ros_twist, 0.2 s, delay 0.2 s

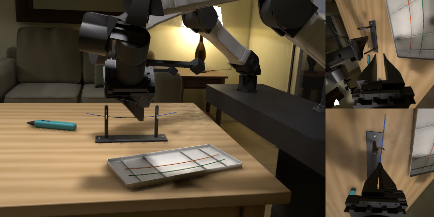R 477 -94 71, 0 9 -100, 6 99 9, 1. L 498 77 157, -2 -66 -75, 2 75 -67, 20. Camera 645 825 329, -23 -94 -24, -97 23 4

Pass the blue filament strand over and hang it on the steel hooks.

right_twist: {linear: {x: 0.001, y: 0.000, z: -0.002}, angular: {x: 0.00, y: 0.00, z: 0.00}}
right_gripper: {position: 0.026}
left_twist: {linear: {x: 0.000, y: 0.000, z: 0.000}, angular: {x: 0.00, y: 0.00, z: 0.00}}
left_gripper: {position: 0.020}
